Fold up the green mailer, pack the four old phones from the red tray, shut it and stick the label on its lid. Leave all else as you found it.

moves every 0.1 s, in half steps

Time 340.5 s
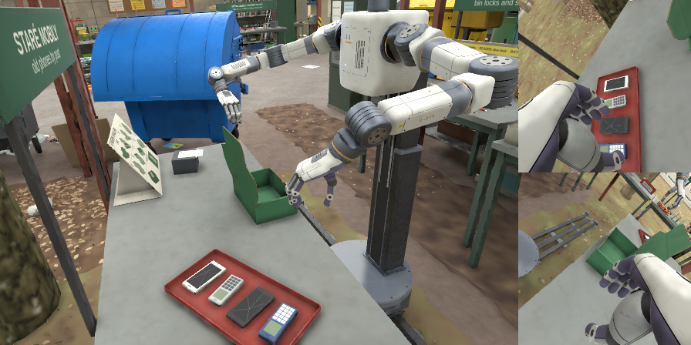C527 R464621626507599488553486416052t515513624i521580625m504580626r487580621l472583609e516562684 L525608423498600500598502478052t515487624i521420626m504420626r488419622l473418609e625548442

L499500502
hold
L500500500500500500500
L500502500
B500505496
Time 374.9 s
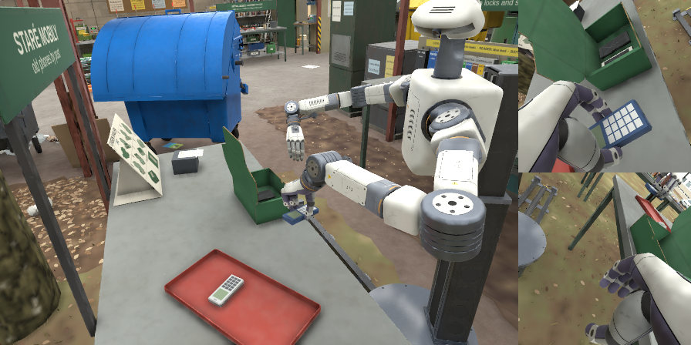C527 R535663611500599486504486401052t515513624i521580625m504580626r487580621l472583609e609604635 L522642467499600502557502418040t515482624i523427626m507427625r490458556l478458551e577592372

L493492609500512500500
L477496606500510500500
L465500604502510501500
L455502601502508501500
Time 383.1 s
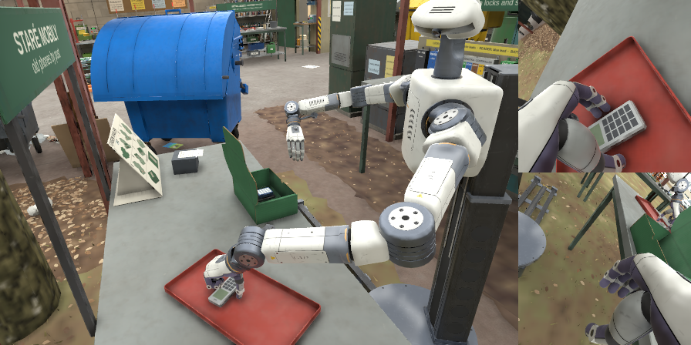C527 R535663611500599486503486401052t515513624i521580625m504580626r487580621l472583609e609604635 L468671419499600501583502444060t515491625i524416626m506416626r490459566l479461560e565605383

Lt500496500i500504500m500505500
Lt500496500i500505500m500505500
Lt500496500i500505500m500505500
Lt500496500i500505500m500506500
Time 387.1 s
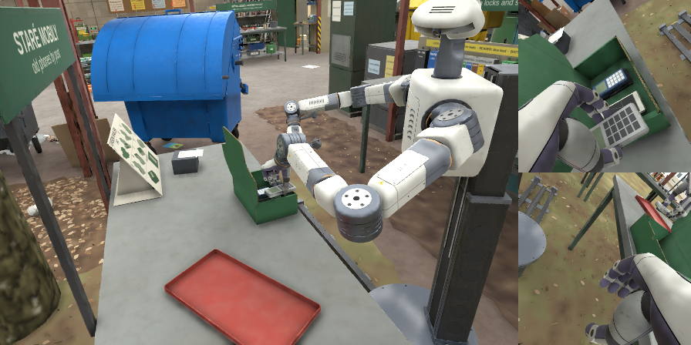C527 R535663611500599486504486401052t515513624i521580625m504580626r487580621l472583609e609604635 L507643505500600501545501411038t515482624i524429625m506429625r490458556l478459551e545606406

L448504592501510503500
L452502587499510502500
L469502555
hold
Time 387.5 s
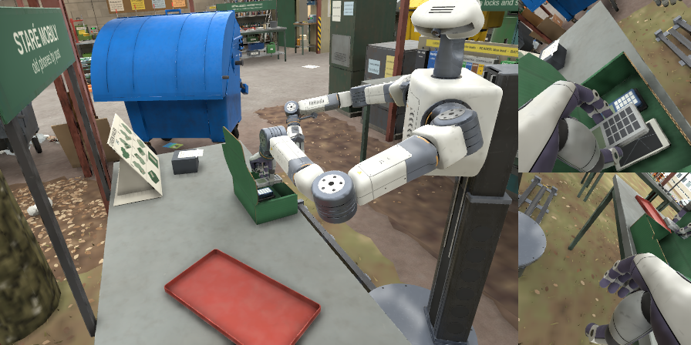C527 R535663611500599486503486401052t515513624i521580625m504580626r487580621l472583609e609604635 L498644522500600501539501408038t515482624i524429625m506429625r490458556l478459551e538607424

L499500497
hold
L501500498502500501500
hold
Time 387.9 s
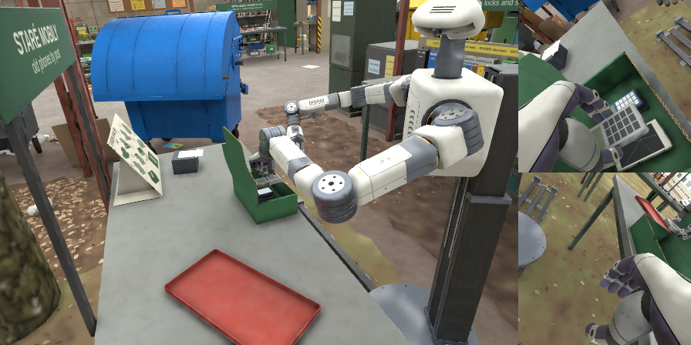C527 R535663611500599486504486401052t515513624i521580625m504580626r487580621l472583609e609604635 L498644522500600502539502408038t515482624i524429625m506429625r490458556l478459551e538607424

L498522499
L493560496e507518498
L493590496
L495600496
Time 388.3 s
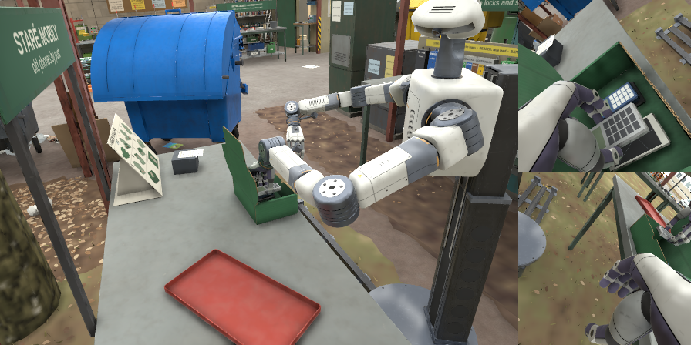C527 R535663611500599486503486401052t515513624i521580625m504580626r487580621l472583609e609604635 L497655521500600502539502408038t515482624i524429625m506429625r490458556l478459551e539611424

L500586500
L502558501
L500530500t502481496i499509498m500509497
L500512500t500499500i500501500m500501500
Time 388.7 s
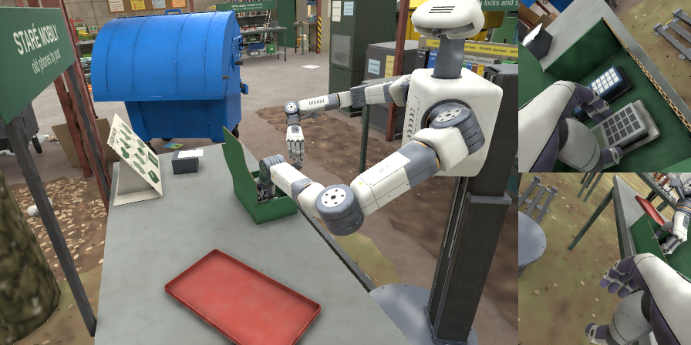C527 R535663611500599486503486401052t515513624i521580625m504580626r487580621l472583609e609604635 L497669521500600502539502408038t515482624i524429625m506429625r490458556l478459551e542617425

L500502500t500502500i500498500m500498500
Lt500504500i500496500m500496500
Lt500507500i500490500m500490500r500501502l500501501
Lr500501506l501503503
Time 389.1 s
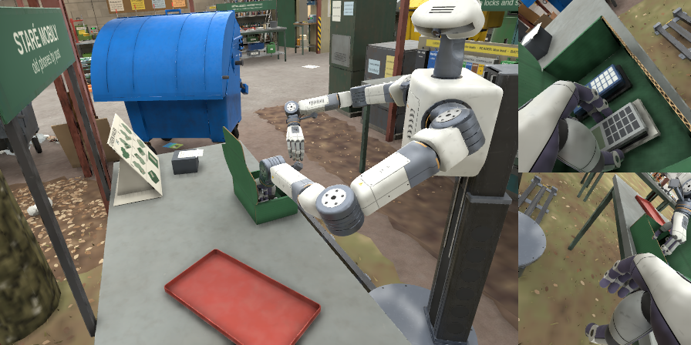C527 R535663611500599486503486401052t515513624i521580625m504580626r487580621l472583609e609604635 L497669521500600502539502408047t515487624i524424626m506425625r490458556l478459551e542617425

Lt500502500i500494500m500493500r500501505l501502505
L500500500t500499500i500499500m500498500
Lt500498500r500500502l500500503
Lt500498500m500501500r500500502
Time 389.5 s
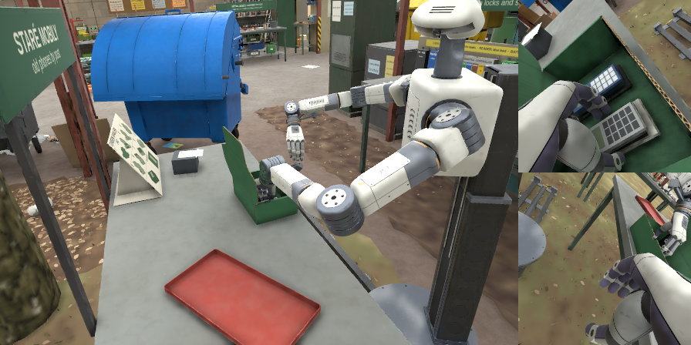C527 R535663611500599486503486401052t515513624i521580625m504580626r487580621l472583609e609604635 L497669521500600502539502408055t515488624i524419626m506418625r490459562l478461557e542617425

Lr500500502l500500502
Lr500500502
Lr500500502l501500502
L500476500r500500502
L500432500
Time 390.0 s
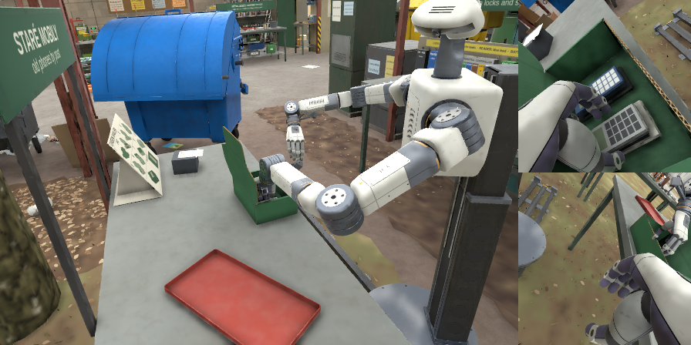C527 R535663611500599486503486401052t515513624i521580625m504580626r487580621l472583609e609604635 L497668521500600502539502408054t515488624i524419626m506419626r490459565l479462559e542617424

L501398498
L503390497e482450492
L514410477e490452473
L531440447e509468442
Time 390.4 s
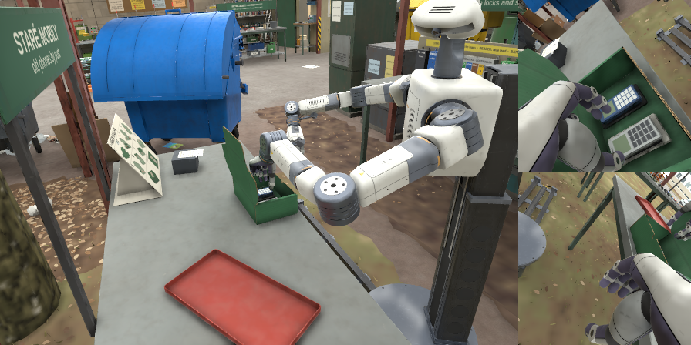C527 R535663611500599486503486401052t515513624i521580625m504580626r487580621l472583609e609604635 L499645518499600502539502408054t515488624i524419626m506419626r490459565l479461559e539607421

L544470420
L550490407
L552502402500504500500
L548506402501512498500
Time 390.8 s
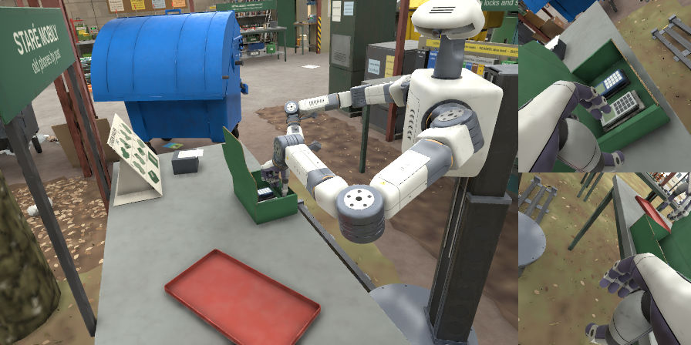C527 R535663611500599486503486401052t515513624i521580625m504580626r487580621l472583609e609604635 L509643499499600502537503407054t515488624i524419626m506419626r490459565l479461559e547605402

L535508408503520499500
L519512418504530499500
L507514430504536499500
L496514442507538498500
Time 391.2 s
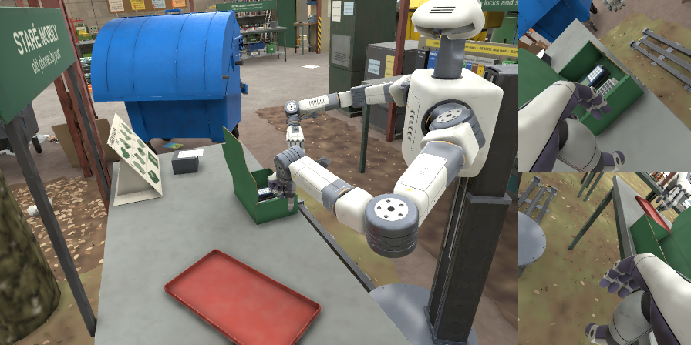C527 R535663611500599486503486401052t515513624i521580625m504580626r487580621l472583609e609604635 L513645482500600506516505401054t515488624i524419626m506419626r490459565l479461559e558603388

L493514451507538498500
L491512457506538500500
L489512458504540501500
L489512456504540499500
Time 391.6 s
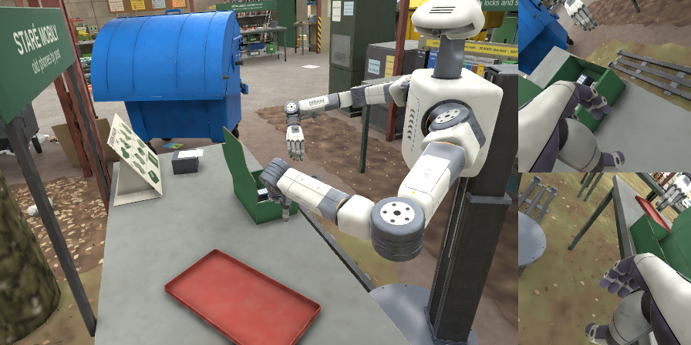C527 R535663611500599486503486401052t515513624i521580625m504580626r487580621l472583609e609604635 L511648473502599510488510401054t515488624i524419626m506419626r490459565l479461559e561604386

L489512456506538500500
L491512459506538500500
L492510468504530499500
L497504484502516501500
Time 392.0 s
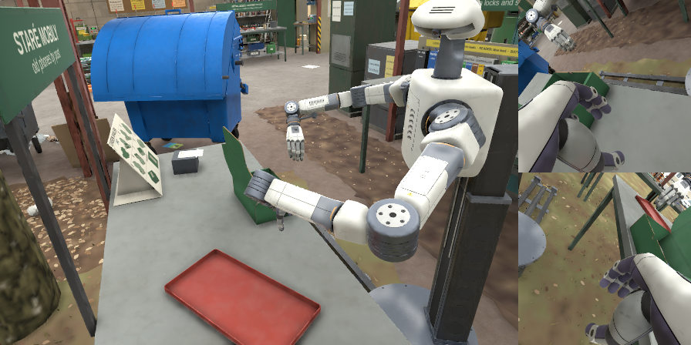C527 R535663611500599486503486401052t515513624i521580625m504580626r487580621l472583609e609604635 L510650465505599513465514407054t515488624i524419626m506419626r490459565l479461559e559606388

L499502496
hold
hold
R500496500 L500496500e498488499
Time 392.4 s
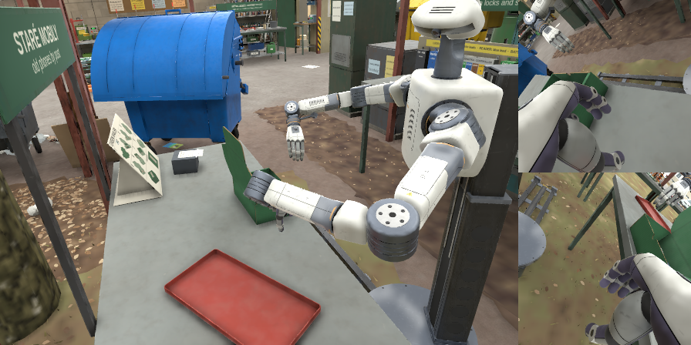C527 R535663611500599486503486401052t515513624i521580625m504580626r487580621l472583609e609604635 L510650465505599513465514408054t515488624i524419626m506419626r490459565l479461559e559606388

R500486500e500488500 L499486502e498478499
R500472500e500474500 L500470500e498468499
R500458500e500462500 L500458500e500462500
R500446500e502454501 L500448500e500454500
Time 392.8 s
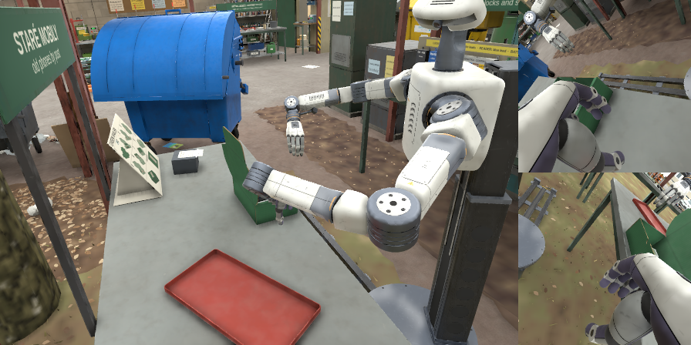C527 R535656611500599486504486401052t515513624i521580625m504580626r487580621l472583609e609599635 L510643465505599513465514408054t515488624i524419626m506419626r490459565l479461559e559600388

R500448500e502454501 L500450500e500454500
R500454500e500456500 L500454500e500456500
R500458500e500456500 L500456500e500456500
R500458500e500456500 L500458500e500456500
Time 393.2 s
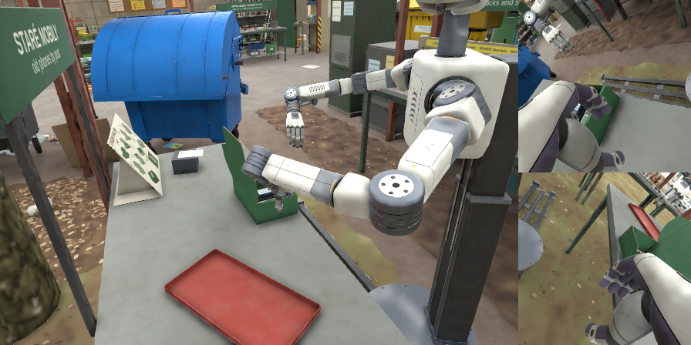C527 R535646611500599486504486401052t515513624i521580625m504580626r487580621l472583609e609589635 L510633465505599513465514408054t515488624i524419626m506419626r490459565l479461559e559590388

R500458500e500456500 L500458500e500456500
R500456500e500456500 L500456500e500456500
R500456500e500456500 L500456500e500456500
R500460500e500458500 L500460500e500458500
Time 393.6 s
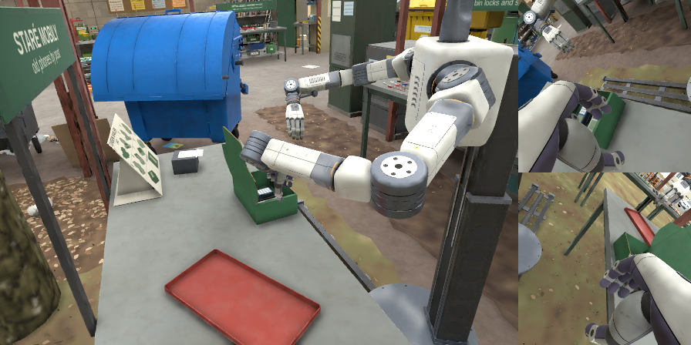C527 R535636611500599486504486401052t515513624i521580625m504580626r487580621l472583609e609580635 L510623465505599513465514408054t515488624i524419626m506419626r490459565l479461559e559581388

R500474500e499464497 L500474500e502464501
hold
hold
hold
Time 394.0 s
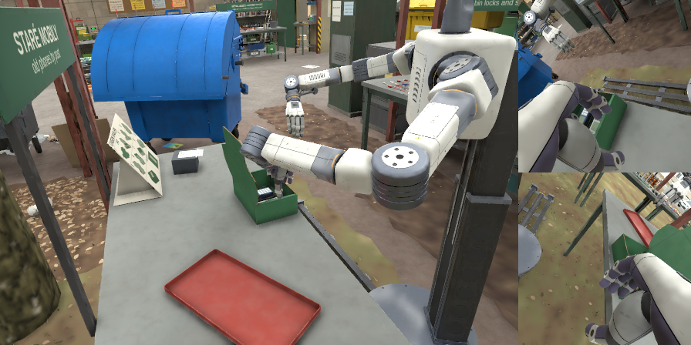C527 R535635611500599486503486401052t515513624i521580625m504580626r487580621l472583609e609575635 L510621465505599513465514408054t515488624i524419626m506419626r490459565l479461559e559576388

hold
hold
hold
B503495505
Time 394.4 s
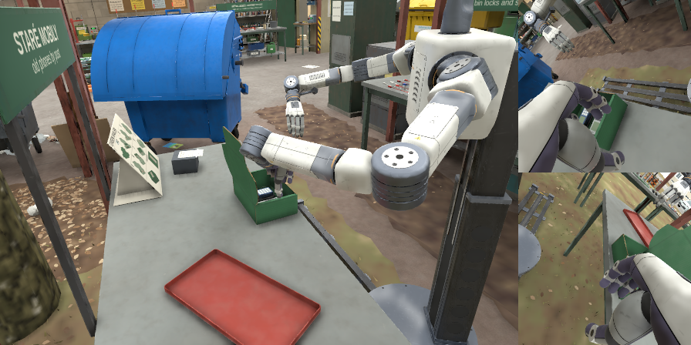C527 R535634611500599486504486401052t515513624i521580625m504580626r487580621l472583609e609575635 L510621465505599513465514407054t515488624i524419626m506419626r490459565l479461559e559576388

B507487515
B513478525
B518470534
B520461543
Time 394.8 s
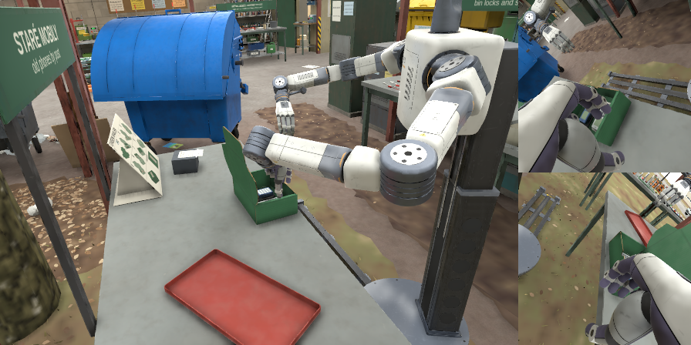C527 R522634613501599486512486402052t515513624i521580625m504580626r487580621l472583609e596575641 L509621466504599514473514405054t515488624i524419626m506419626r490459565l479461559e563576392

B522453550
L502498501 B524447556
B524442560
B522438563
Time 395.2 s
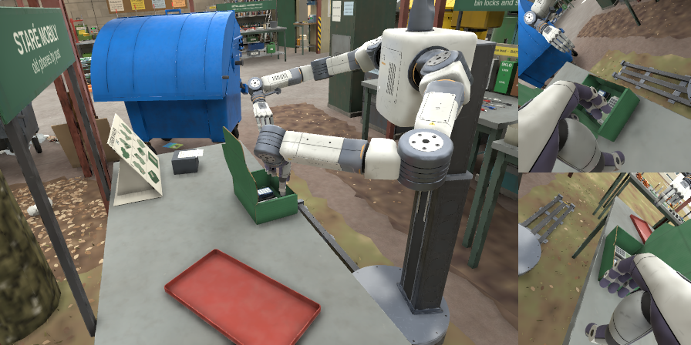C527 R498634615504599487529486405052t515513624i521580625m504580626r487580621l472583609e567575656 L511621468501599514489514402054t515488624i524419626m506419626r490459565l479461559e576576404

B519435564
B516436563
B512438561
B508443556
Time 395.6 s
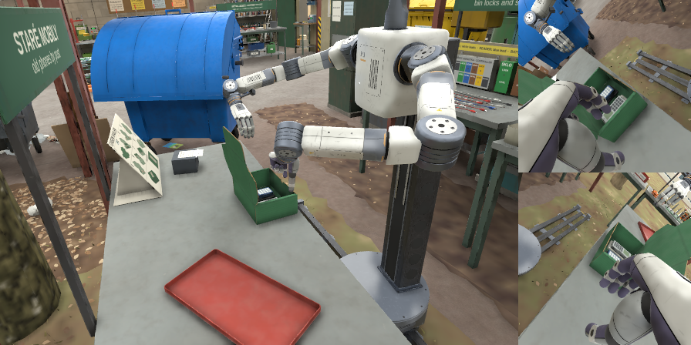C527 R478634616506599487544486411052t515513624i521580625m504580626r487580621l472583609e535575668 L515621474499599514506514401054t515488624i524419626m506419626r490459565l479461559e592576423

B506449550
R501498498 B503456543
B500464536
B499474526
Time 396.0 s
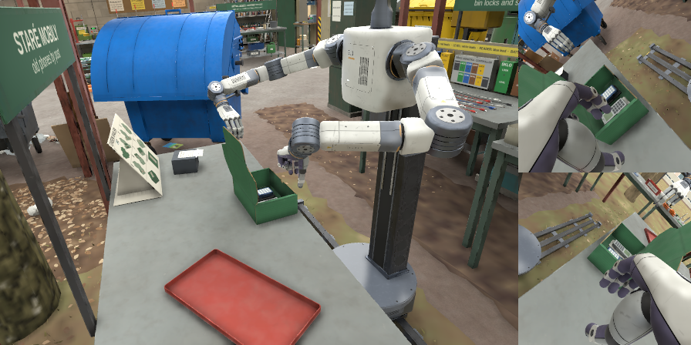C527 R465635615508599488556486418052t515513624i521580625m504580626r487580621l472583609e515575674 L521621479497599514519514403054t515488624i524419626m506419626r490459565l479461559e604576439

B500485515
hold
hold
hold
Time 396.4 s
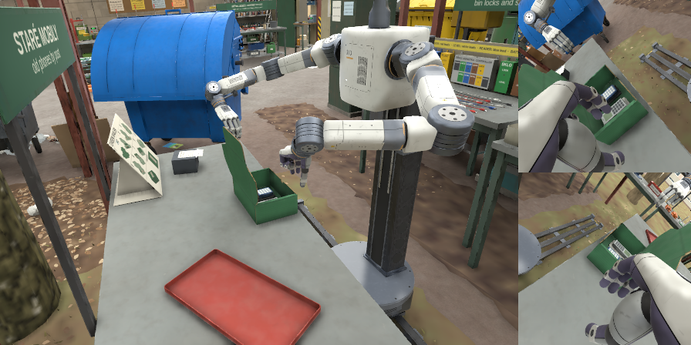C527 R463634614508599489558486420052t515513624i521580625m504580626r487580621l472583609e511575675 L522621479497599514522514403054t515488624i524419626m506419626r490459565l479461559e606576443

hold
hold
hold
hold
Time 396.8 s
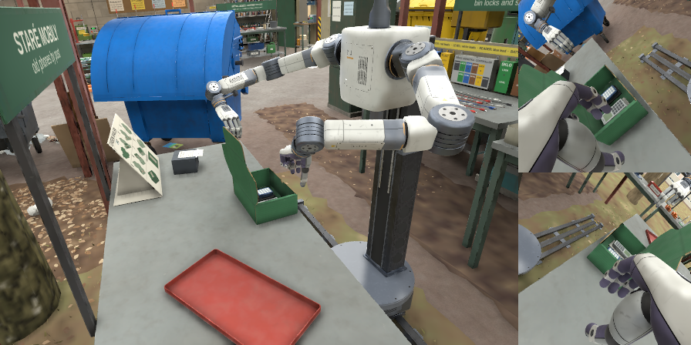C527 R463634615508599488558486420052t515513624i521580625m504580626r487580621l472583609e511575675 L522621480497599513522514403054t515488624i524419626m506419626r490459565l479461559e606576443

hold
hold
hold
hold
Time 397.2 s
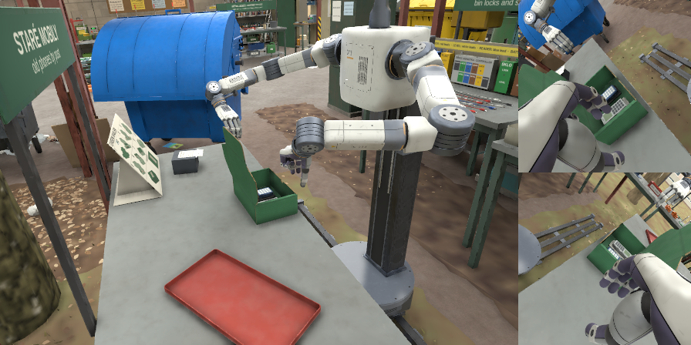C527 R463634615508599488558486420052t515513624i521580625m504580626r487580621l472583609e511575675 L523621480497599514522514403054t515488624i524419626m506419626r490459565l479461559e606576443

Lt500501500i500498500
Lt500506501i499492501m500495500r500501505l500500502
Lt500515501i498485501m499487501r499498529l502504514
Lt500521499i497479499m498480500r497470552l498488540
